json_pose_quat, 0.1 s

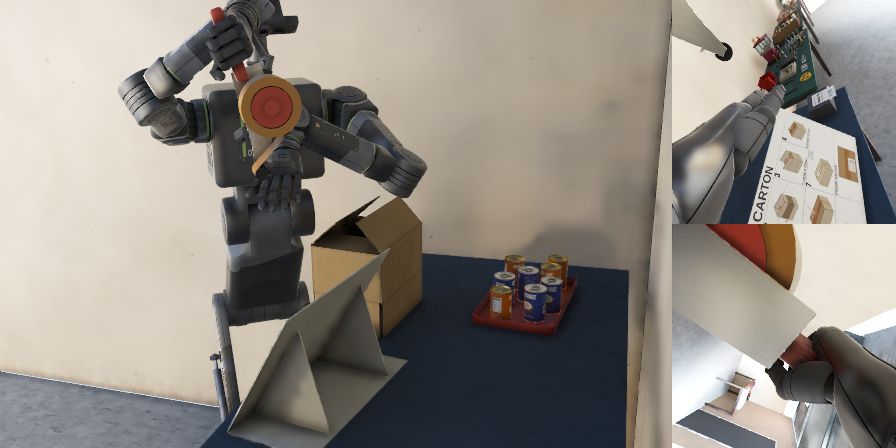R 623 -221 1450, 34 -85 -40, 93 37 -1, 0, tips 38 65 101, 20 40 66, 6 40 65, -10 35 62, -23 34 59. L 484 -80 1132, 23 -9 -97, -90 35 -24, 30, tips 56 -104 74, 27 -143 97, 4 -153 102, -17 -144 98, -40 -124 84. Base. Camera 1996 -384 1592, -92 26 -30, 28 96 -4
{"right": {"position": [0.623, -0.221, 1.450], "rotation": [0.453, 0.467, 0.694, -0.308], "gripper": 0.000, "thumb": [0.038, 0.065, 0.101], "index": [0.020, 0.040, 0.066], "middle": [0.006, 0.040, 0.065], "ring": [-0.010, 0.035, 0.062], "little": [-0.023, 0.034, 0.059]}, "left": {"position": [0.484, -0.080, 1.132], "rotation": [0.070, -0.561, 0.819, -0.100], "gripper": 0.030, "thumb": [0.056, -0.104, 0.074], "index": [0.027, -0.143, 0.097], "middle": [0.004, -0.153, 0.102], "ring": [-0.017, -0.144, 0.098], "little": [-0.040, -0.124, 0.084]}, "base": [0.000, 0.000, 0.000]}

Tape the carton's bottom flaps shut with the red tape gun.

{"right": {"position": [0.622, -0.220, 1.451], "rotation": [0.449, 0.469, 0.697, -0.304], "thumb": [0.034, 0.074, 0.096], "index": [0.020, 0.044, 0.053], "middle": [0.006, 0.047, 0.057], "ring": [-0.011, 0.041, 0.049], "little": [-0.022, 0.039, 0.044]}, "left": {"position": [0.484, -0.079, 1.133], "middle": [0.004, -0.153, 0.103], "ring": [-0.018, -0.145, 0.098], "little": [-0.041, -0.124, 0.084]}, "base": [-0.032, -0.006, 0.086]}
